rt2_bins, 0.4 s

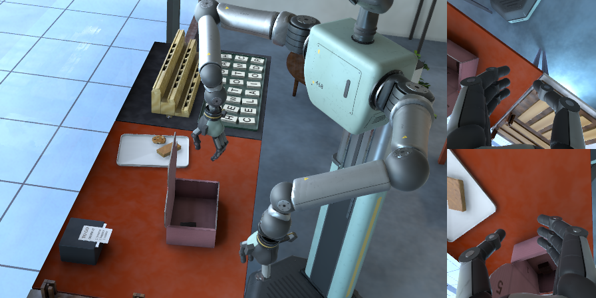R 384 -294 131, 4 -4 -100, -52 85 -6, 56, tips 0 -38 145, 23 36 146, 0 36 146, -23 36 147. L 561 256 164, -4 -25 -97, 18 95 -26, 39, tips 0 29 145, 23 -28 146, 0 -28 146, -23 -28 147. Base. Camera 1260 1029 1344, -46 -65 -60, -84 53 8

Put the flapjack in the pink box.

0 133 53 128 133 131 97 142 128 128 128 128 128 128 128 128 128 128 128 128 128 128 128 128 128 128 175 128 128 128 128 128 128 128 128 128 128 128 128 128 128 128
